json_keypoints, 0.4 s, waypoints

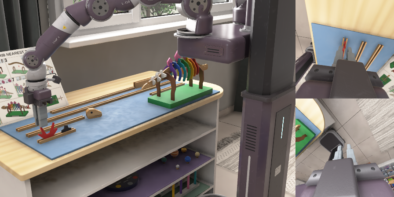R 145 -439 1009, 0 0 -100, -47 -88 0, 16. L 378 618 817, 0 0 -100, 100 0 0, 16. Base. Camera -695 1192 1280, 66 -68 -31, -72 -69 -2
{"right": {"points": [144.9, -438.7, 1129.0, 153.1, -422.6, 1009.0, 136.0, -454.8, 1009.0]}, "left": {"points": [378.1, 617.9, 937.2, 395.9, 618.1, 817.2, 360.2, 618.0, 817.2]}, "base": [0.0, 0.0, 0.000]}

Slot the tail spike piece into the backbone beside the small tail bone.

{"right": {"points": [145.0, -438.8, 1129.0, 153.3, -422.6, 1009.0, 136.2, -454.8, 1009.0]}, "left": {"points": [377.7, 618.1, 908.1, 395.7, 618.5, 788.1, 360.0, 618.4, 788.1]}, "base": [0.0, 0.2, 0.000]}
